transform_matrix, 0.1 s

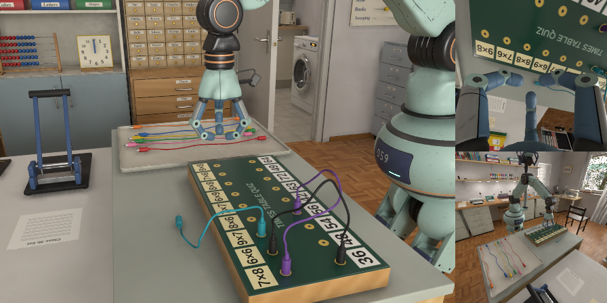R 576 67 161, 0 0 -100, 21 98 0, 27, tips 0 -22 132, 19 11 132, -19 11 133. Base. Camera 762 819 436, -24 -90 -37, -97 26 0
matrix: -0.978 0.211 0.000 0.576 0.211 0.978 -0.004 0.067 -0.001 -0.004 -1.000 0.161; gripper: 0.027; thumb: 0.000 -0.022 0.132; index: 0.019 0.011 0.132; middle: -0.019 0.011 0.133
base: 0.000 0.000 0.000

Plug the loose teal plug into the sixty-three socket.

matrix: -0.985 -0.171 0.002 0.592 -0.171 0.985 -0.004 0.076 -0.001 -0.004 -1.000 0.157; thumb: 0.000 -0.021 0.132; middle: -0.018 0.011 0.132
